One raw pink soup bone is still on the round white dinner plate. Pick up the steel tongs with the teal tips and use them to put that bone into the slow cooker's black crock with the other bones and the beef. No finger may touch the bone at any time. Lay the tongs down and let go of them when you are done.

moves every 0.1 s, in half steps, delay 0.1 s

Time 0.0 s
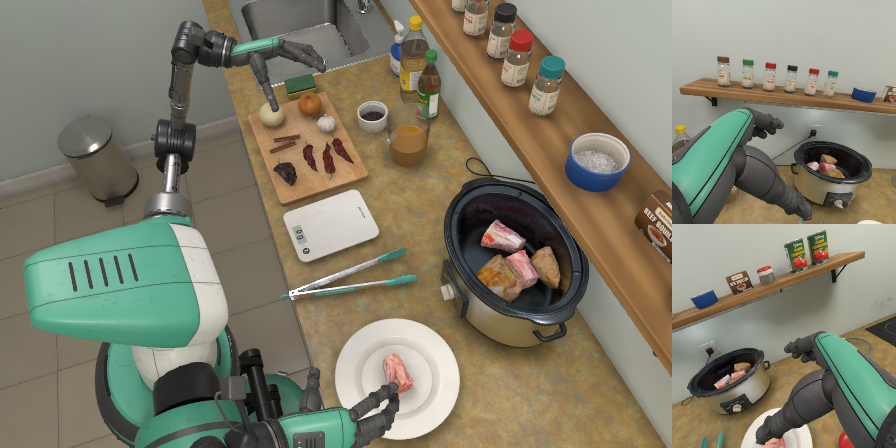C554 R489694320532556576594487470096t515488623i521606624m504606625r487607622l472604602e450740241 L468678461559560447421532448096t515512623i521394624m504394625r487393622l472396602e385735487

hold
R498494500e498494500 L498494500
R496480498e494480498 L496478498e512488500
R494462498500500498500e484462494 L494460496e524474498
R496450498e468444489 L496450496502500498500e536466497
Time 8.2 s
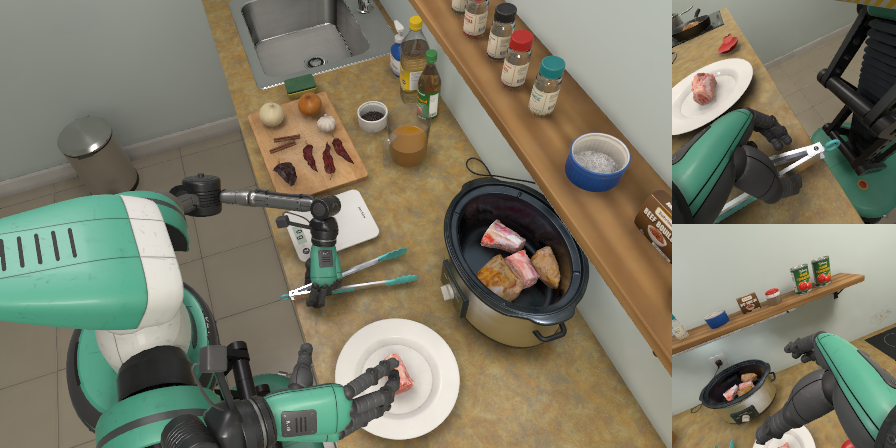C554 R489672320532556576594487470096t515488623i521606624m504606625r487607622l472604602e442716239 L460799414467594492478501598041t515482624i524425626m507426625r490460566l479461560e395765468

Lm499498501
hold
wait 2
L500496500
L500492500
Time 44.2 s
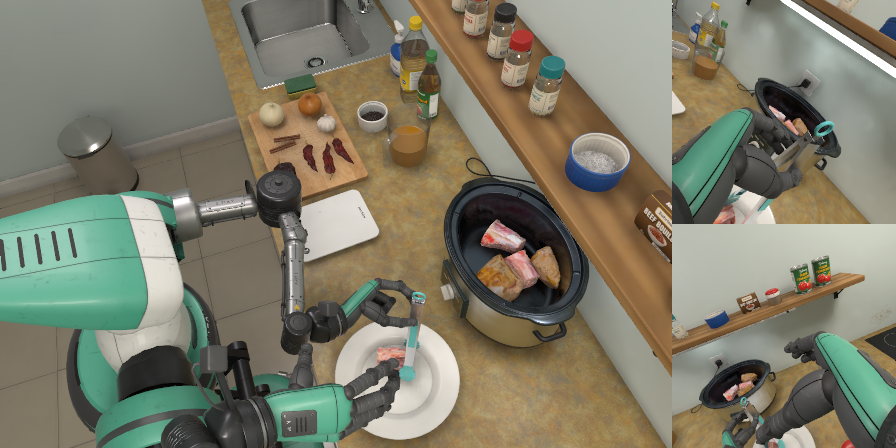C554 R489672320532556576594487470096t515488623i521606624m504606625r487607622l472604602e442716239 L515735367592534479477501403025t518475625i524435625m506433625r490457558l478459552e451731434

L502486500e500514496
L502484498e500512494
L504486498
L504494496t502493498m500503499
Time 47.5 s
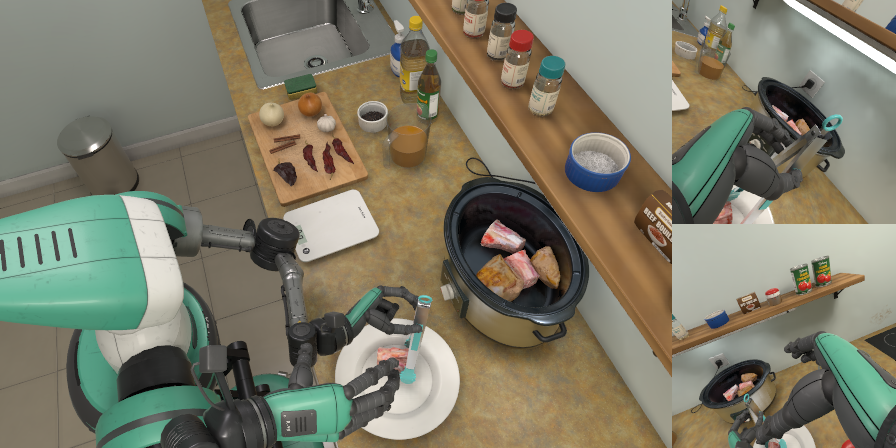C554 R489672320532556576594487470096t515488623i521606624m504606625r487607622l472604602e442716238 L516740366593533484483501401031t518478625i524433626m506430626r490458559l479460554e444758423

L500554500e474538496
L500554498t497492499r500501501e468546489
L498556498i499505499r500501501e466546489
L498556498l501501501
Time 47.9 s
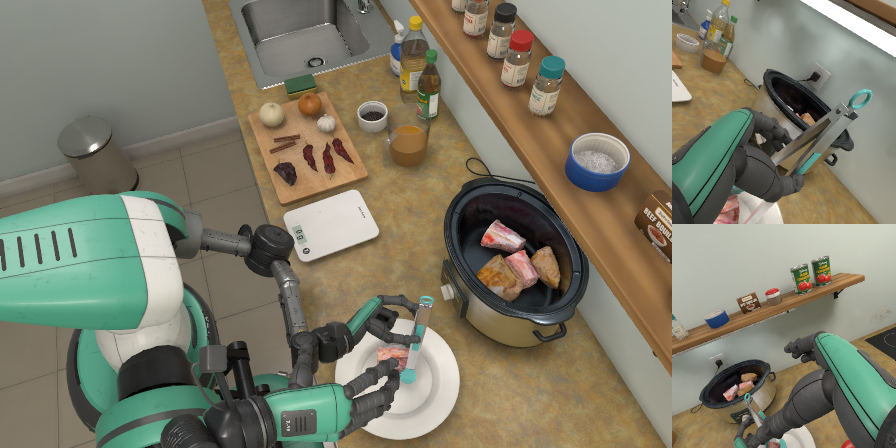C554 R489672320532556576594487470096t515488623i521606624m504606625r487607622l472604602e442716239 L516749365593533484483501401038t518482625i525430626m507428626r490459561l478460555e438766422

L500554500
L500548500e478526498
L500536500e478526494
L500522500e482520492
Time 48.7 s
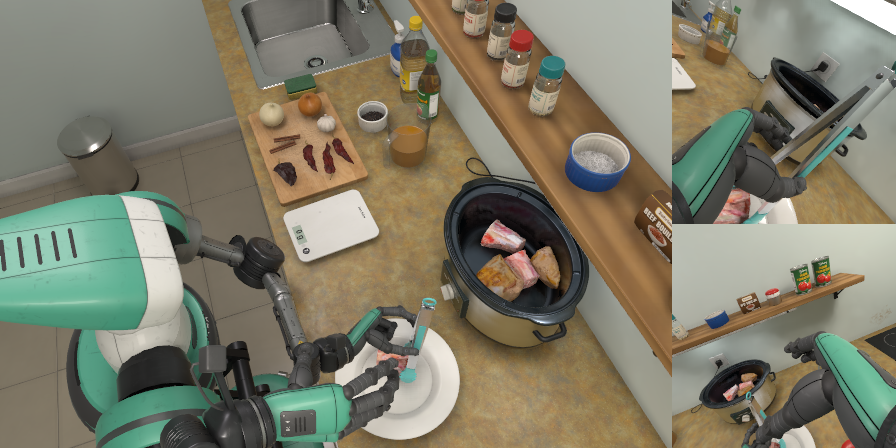C554 R489672320532556576594487470096t515488623i521606624m504606625r487607622l472604602e442715238 L516758365593534485483501401043t518486626i525428627m506426626r490459562l479461556e433771420

hold
L500496500
Lt497486498m500507499r500500501
hold
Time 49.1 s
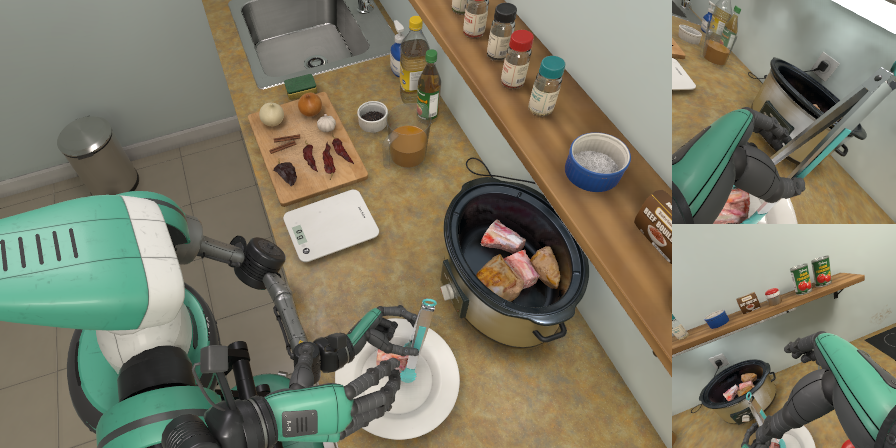C554 R489672320532556576594487470096t515488623i521606624m504606625r487607622l472604602e442715238 L516758365593534485483501401043t517486626i524428627m506426626r490459562l479461556e434771420

Lt497483497i499508498
Lt498475495i499511497m500510497r500500499
Lt499467493i499514497m500513496r499499498l500499498
Lt500465491i499516496m500515495r500500497
Lt500467492l500500498
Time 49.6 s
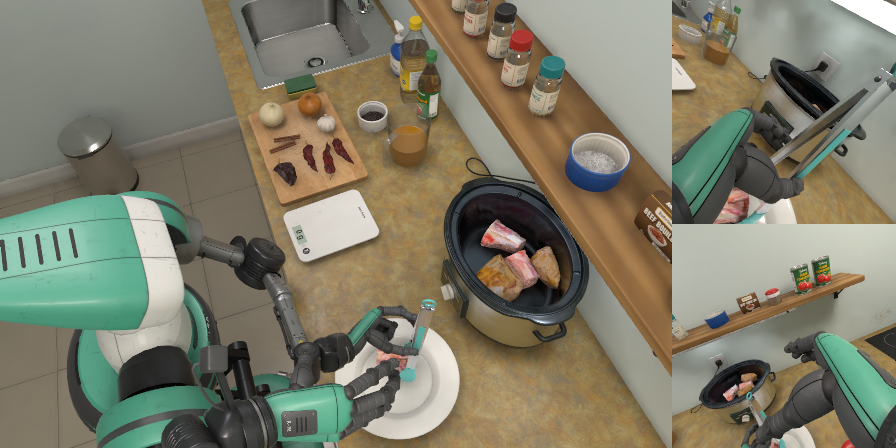C554 R489672320532556576594487470096t515488623i521606624m504606625r487607622l472604602e442715238 L516758365593534485483501401042t516485625i525428626m507426627r490459561l479460555e434771420

Lt500467492i498516496r500499497l500499498
Lr500499497l500499498
hold
hold
L498494500r499499499l500499499
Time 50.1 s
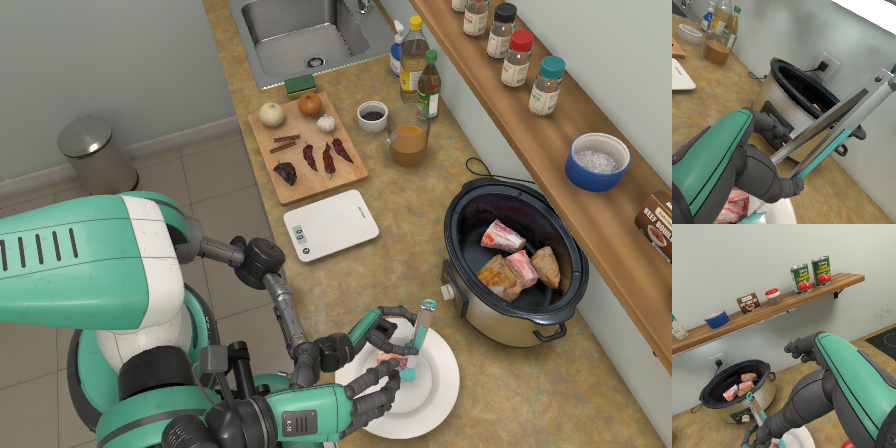C554 R489672320532556576594487470096t515488623i521606624m504606625r487607622l472604602e442715238 L516758365593534485483500401042t516485625i525428626m507426627r490458557l478459552e434771420

L496490500
L496484498
L494480496
L492476498t504467492m499516495r500499499
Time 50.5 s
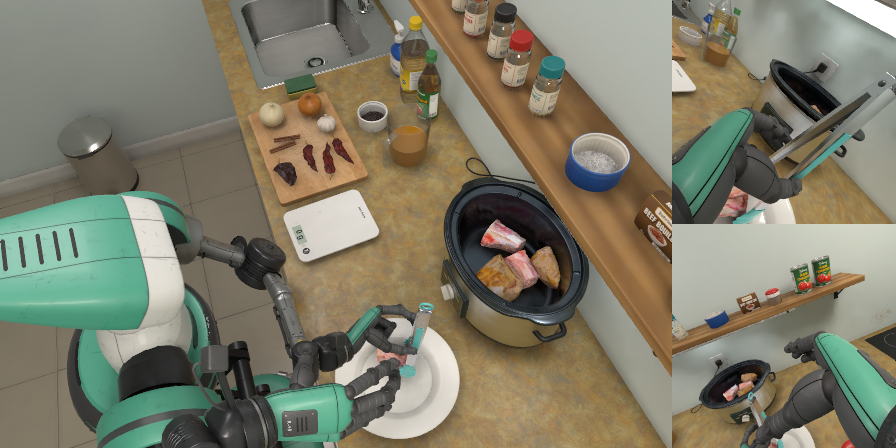C554 R489672320532556576594487470096t515488623i521606624m504606625r487607622l472604602e442715238 L515755365593534485483501401042t513484625i525429626m507426627r490457557l478458551e434771419

L492476500
L490474500
L488474500
L486474502
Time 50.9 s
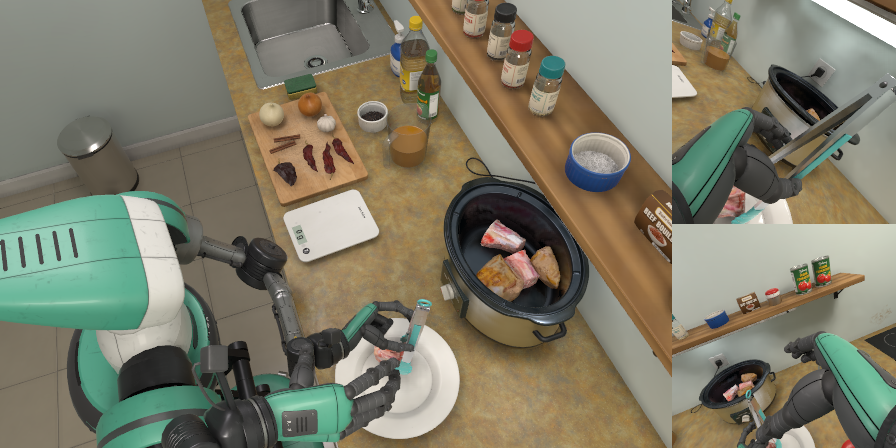C554 R489672320532556576594487470096t515488623i521606624m504606625r487607622l472604602e442715238 L513750365593534485483501401042t514484625i525429626m507426627r490457556l478458551e435770419

L486476504t505467492
L484476504e506492506
L482478504
L480480504
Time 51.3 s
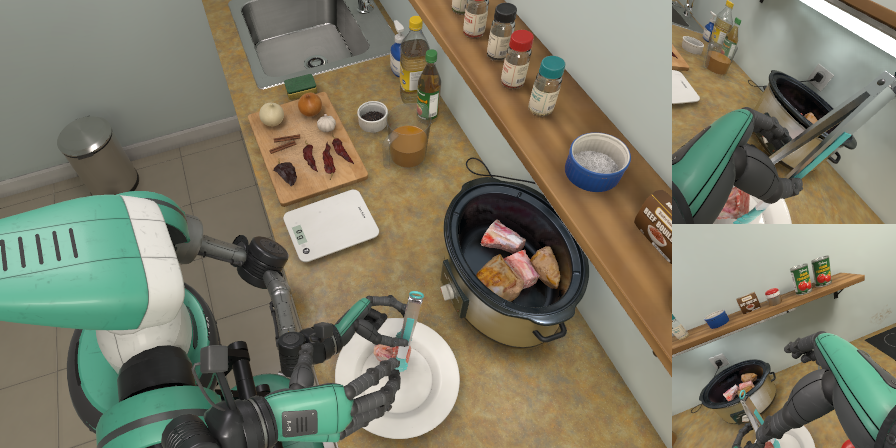C554 R489672320532556576594487470096t515488623i521606624m504606625r487607622l472604602e442716239 L510746366593534485483501401042t515484625i525429626m507426627r490457556l478458551e436769419

L480484504
L478488504t505467492
L478492504e490512498
L482496504e486516494
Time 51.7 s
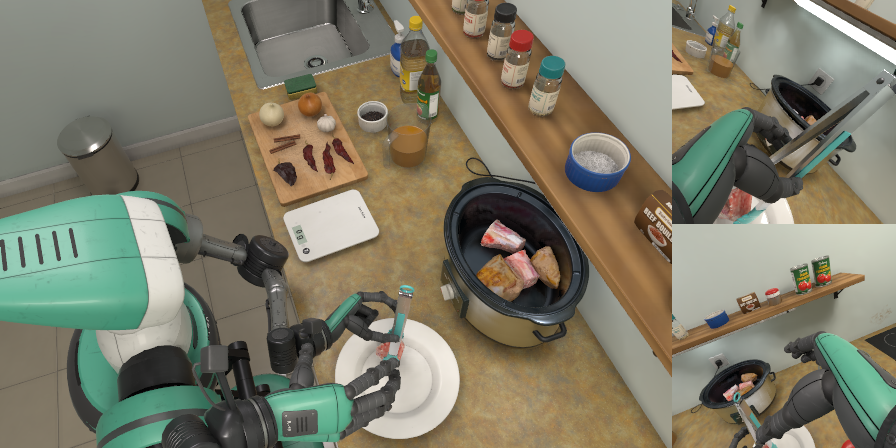C554 R489672320532556576594487470096t515488623i521606624m504606625r487607622l472604602e442716238 L506743367593534485483501401041t516484625i525429626m507426627r490457556l478458551e435770420

L486496502e486516494
hold
L496498500
hold
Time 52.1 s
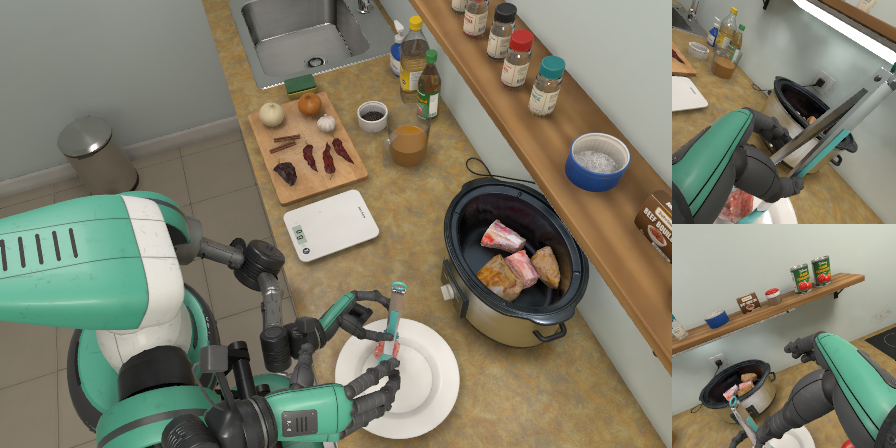C554 R489672320532556576594487470096t515488623i521606624m504606625r487607622l472604602e442715238 L504743367593534485484501401041t516484625i525429626m507427627r490457556l478458551e433771419

hold
hold
hold
L500498498
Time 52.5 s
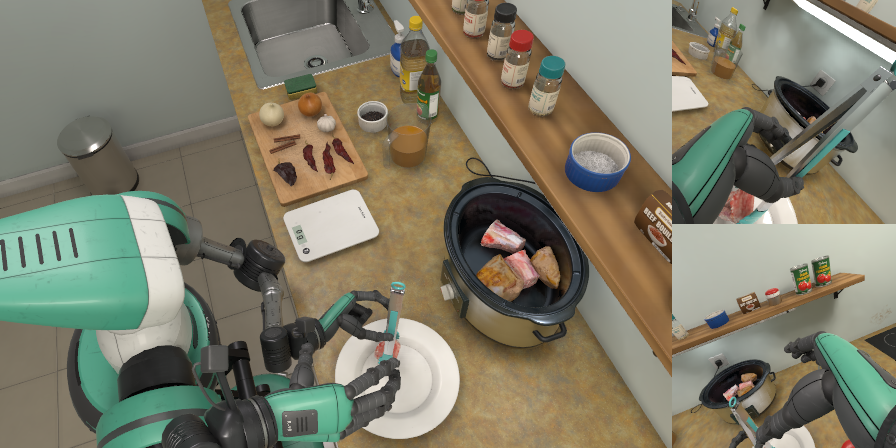C554 R489672320532556576594487470096t515488623i521606624m504606625r487607622l472604602e442715238 L504743367593534485484500401041t516484625i525429626m507427627r490457556l478458551e433771419

L500498494
L502500492e506494498
L502502490e510492502
L502508492e506496502
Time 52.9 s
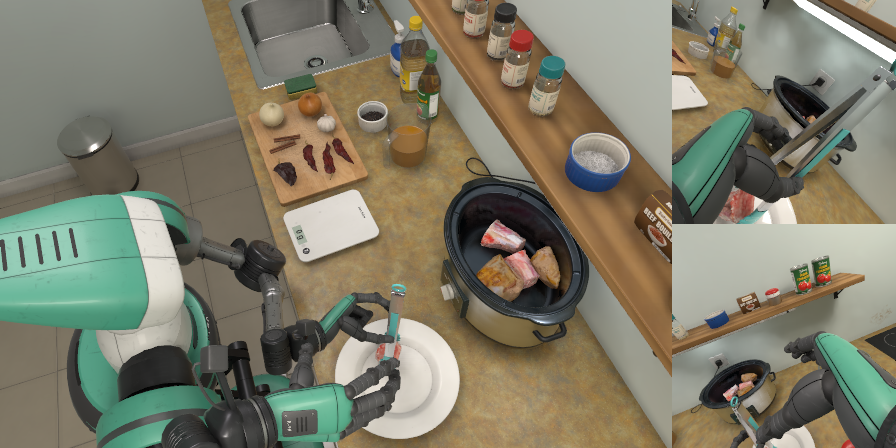C554 R489672320532556576594487470096t515488623i521606624m504606625r487607622l472604602e442715238 L504743365593534485484500401041t516484625i525429626m507427627r490457556l478458551e434770418

L500512496
L500518498
L500522500e482518498
L500522500e476522496
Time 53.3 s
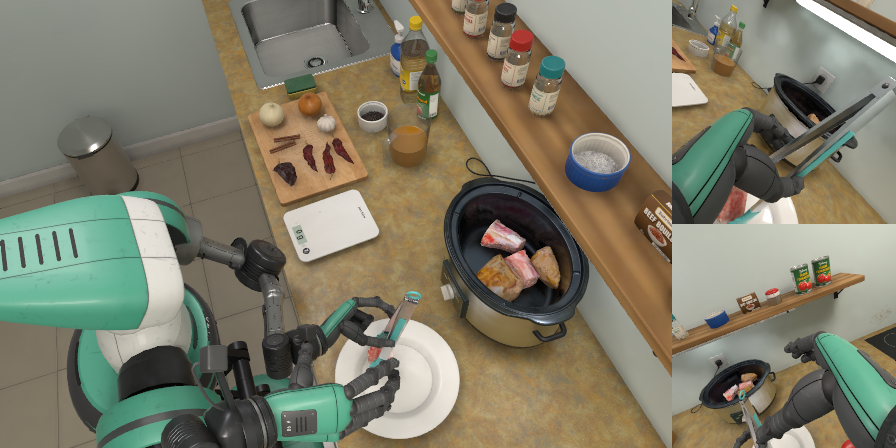C554 R489672320532556576594487470096t515488623i521606624m504606625r487607622l472604602e442715238 L504746365593534485484501401041t517484625i525429626m507427626r490457556l478458551e433772418

L500524500e478520496
L500522500
L500520500
hold
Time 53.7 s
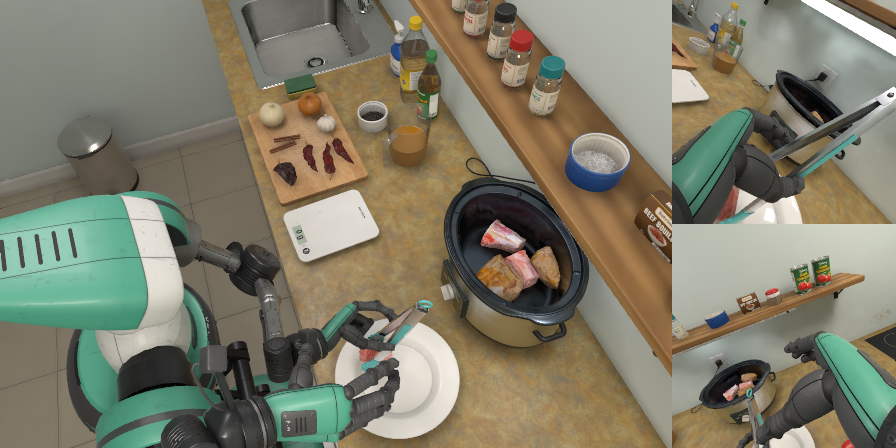C554 R489672320532556576594487470096t515488623i521606624m504606625r487607622l472604602e442716238 L504750365593534485484501401041t517484625i525429626m507427626r490457556l478458551e430775417

L502500502
L502488502
L502478500e518484504
L502470498e528472508
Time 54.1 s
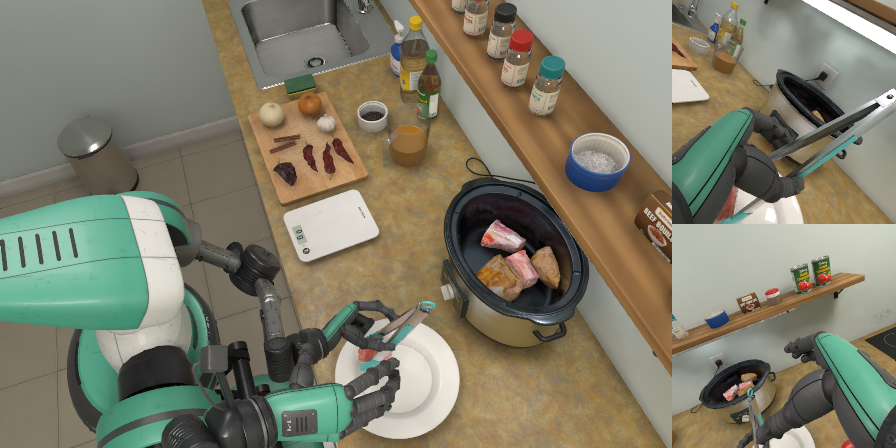C554 R489672320532556576594487470096t515488623i521606624m504606625r487607622l472604602e442715238 L505749365593535485484501401041t517484625i525429626m507427626r490457556l478458551e431773418

L504464500e534466511
L504462500e532466509
L504462500e522476498
L502466498e510488490
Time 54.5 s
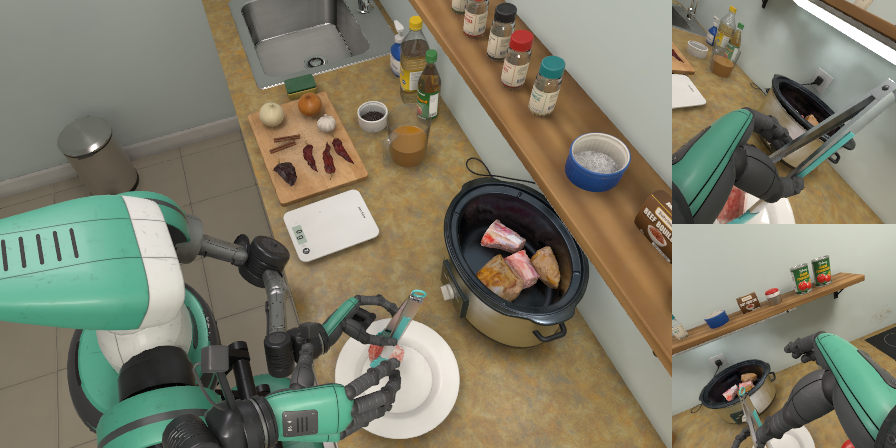C554 R489672320532556576594487470096t515488623i521606624m504606625r487607622l472604602e442715238 L505743365593534485483501401041t517484625i525429626m507427627r490457556l478458551e437768419

L502474500e504496490
L502486500
L500494500
hold
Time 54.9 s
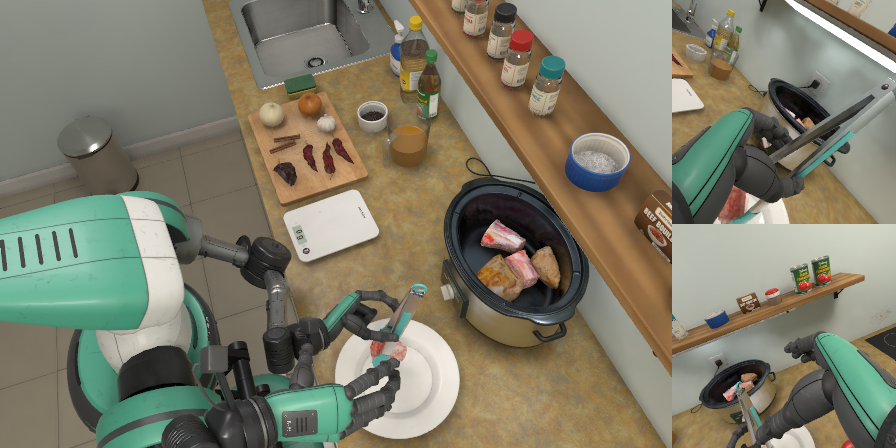C554 R489672320532556576594487470096t515488623i521606624m504606625r487607622l472604602e442716238 L506739364593534485483500401041t517484625i525429626m507427627r490457556l478458551e438766417

hold
hold
hold
hold
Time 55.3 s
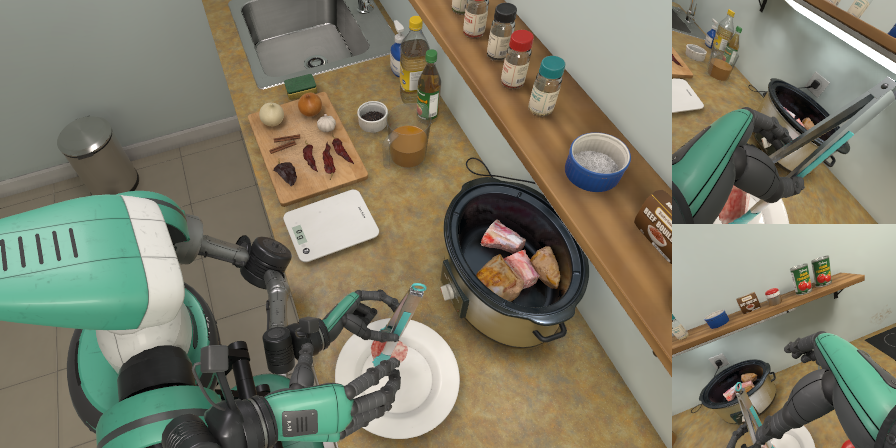C554 R489672320532556576594487470096t515488623i521606624m504606625r487607622l472604602e442716238 L506739365593534485484500401041t517484625i525429626m507427627r490457556l478458551e438766417

L500492502
L500484504
L502472506500502498500
L502462508
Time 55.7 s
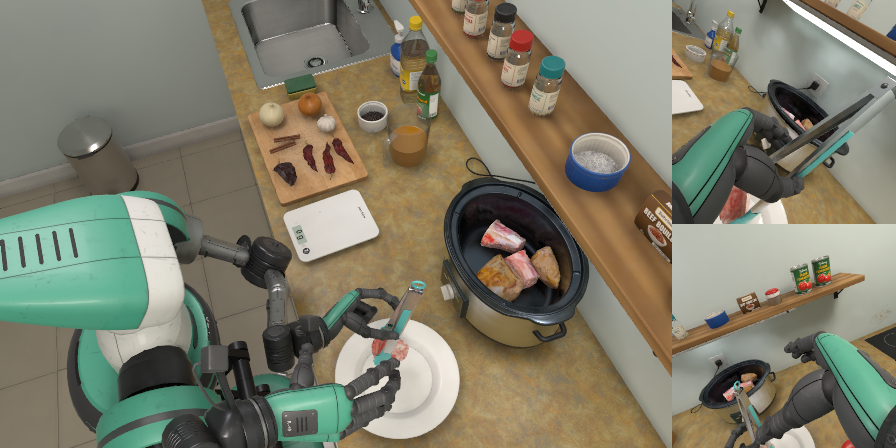C554 R489672320532556576594487470096t515488623i521606624m504606625r487607622l472604602e442716238 L506736365593534484483500401041t517484625i525429626m507427627r490457556l478458551e439766417

L504448512502500496500e510490492
L504438514502500496500e512486488
L506428516502500496500e516480490
L506422518500502494500e520472494
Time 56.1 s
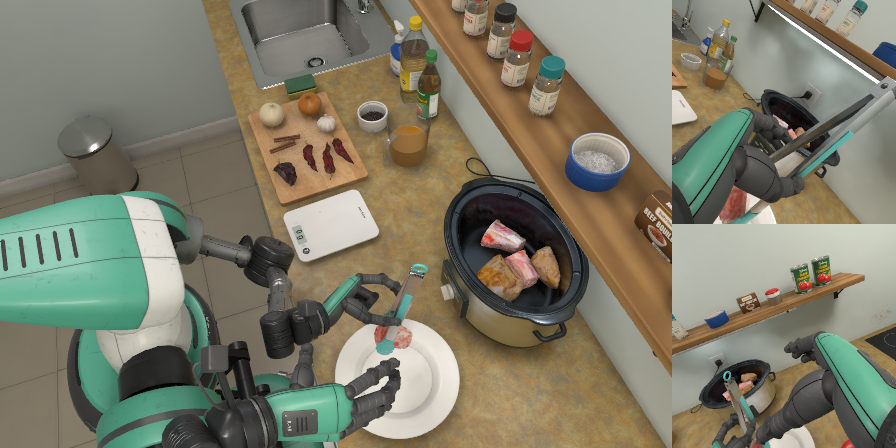C554 R489672320532556576594487470096t515488623i521606624m504606625r487607622l472604602e442715238 L507724368593532484483502402041t517484625i525429626m507427627r490457556l478458551e442762415

L510422524502500494500e522466502
L512426528502500494500e524460512
L513430532502500494500e526454528
L515436538502500492500i497516496m499516494e523448544
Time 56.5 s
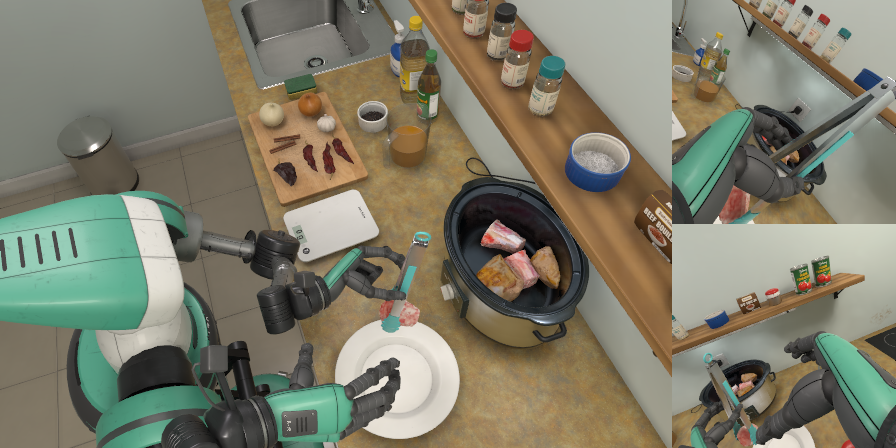C554 R489672320532556576594487470096t515488623i521606624m504606625r487607622l472604602e442716239 L510709374594529484482504402041t517484625i525429626m507427627r490457556l478458551e447754417

L517440544502500492500e517450552
L519444548502502492500e511456554
L523450552502502492500e503470548
L527456552502502490500e497482540
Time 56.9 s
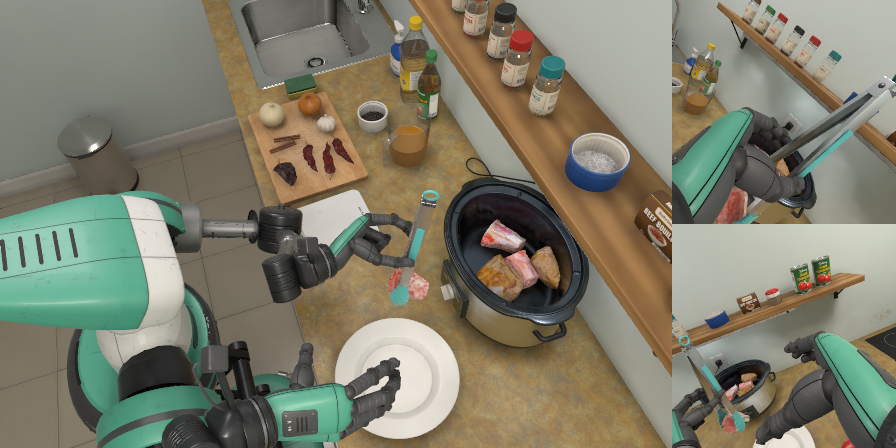C554 R489672320532556576594487470096t515488623i521606624m504606625r487607622l472604602e442716238 L515697383596524484482506402041t517484625i523429626m506427626r490457556l478458551e449745428

L533462553502500492500e493490534
L537472553502500492500e493494530
L541480551e491498530
L545488551500500494500e492500528
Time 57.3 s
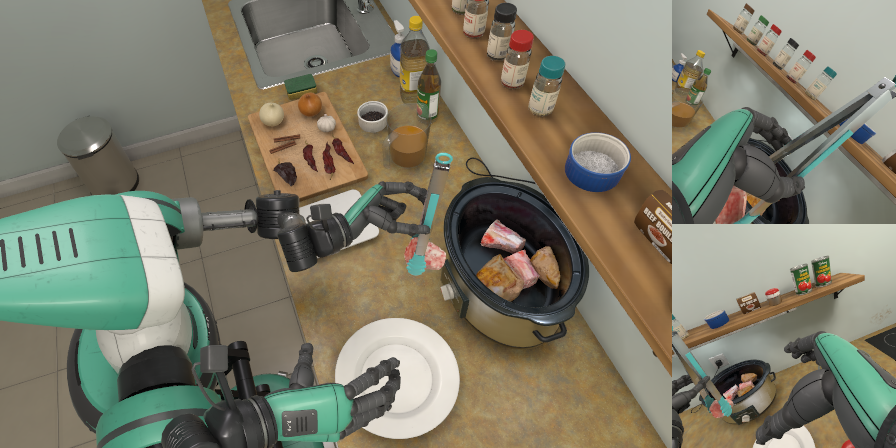C554 R489672320532556576594487470096t515488623i521606624m504606625r487607622l472604602e442716238 L523691394597519484482509402041t517484625i523429626m506427626r490457556l478458551e448744434

L547490549500502494500t501467492e490500524
L549496547502500494500
L549496547502500494500e494508510
L551500547
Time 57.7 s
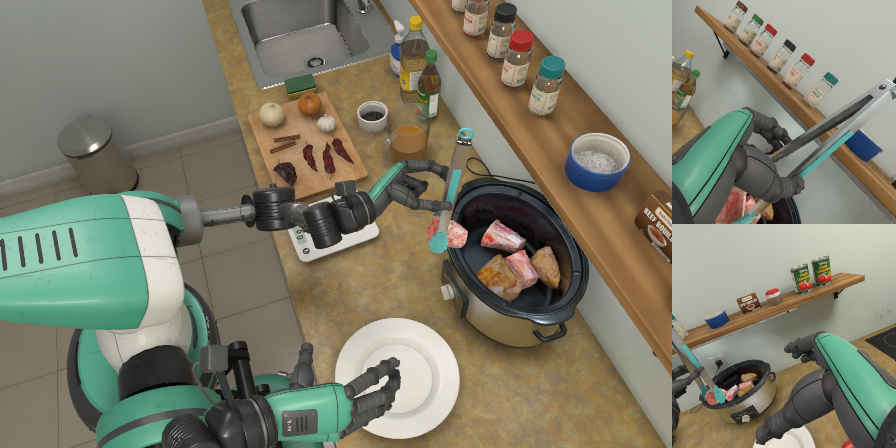C554 R489672320532556576594487470096t515488623i521606624m504606625r487607622l472604602e442715238 L534690404597516483482510402041t517484625i523429626m506427626r490457556l478458551e446744438

L547504545500500496500
L541508541500500496500
L533520533500500496500
L528526526
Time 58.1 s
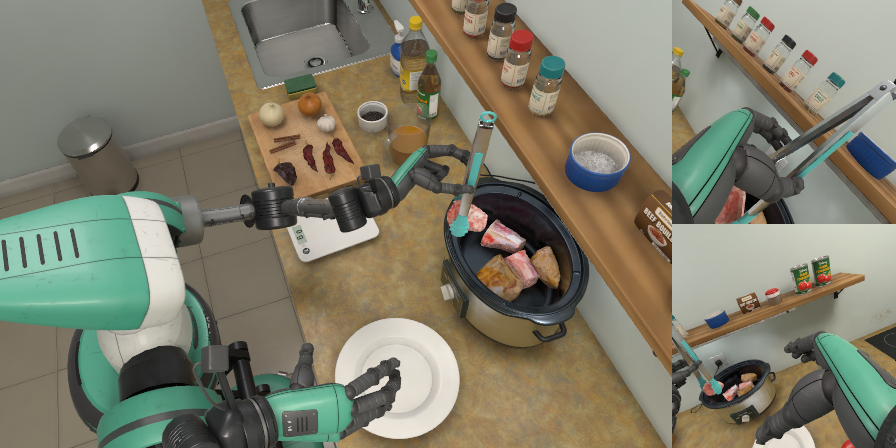C554 R489672320532556576594487470096t515488623i521606624m504606625r487607622l472604602e442715238 L544692412598514483482511402041t516484625i523429626m506427626r490457556l478458551e445745440

L522536518e486514512
L516544512e484518512
L512552508e482524510
L510556508e482528508
